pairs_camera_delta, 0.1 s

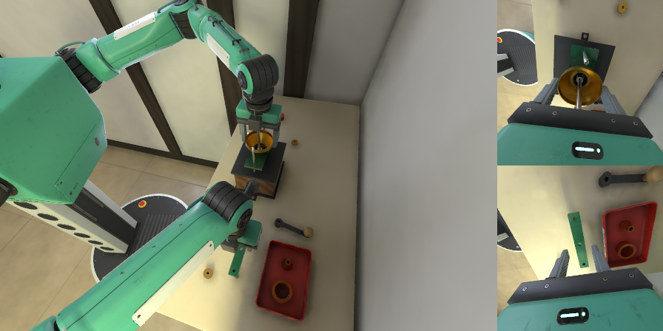R -23 197 568, 7 60 80, 95 20 -24, 45. L 32 -76 663, 5 60 80, 95 22 -22, 83. Base. Camera 1474, -6 -60 -80

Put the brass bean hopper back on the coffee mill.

R: position x=+0 y=+0 z=+0 | L: position x=+0 y=+1 z=+2 rotation rx=-0.1 ry=+0.0 rz=+0.0 grip=-10 | base forward=+0 left=+0 turn_left=+0.0
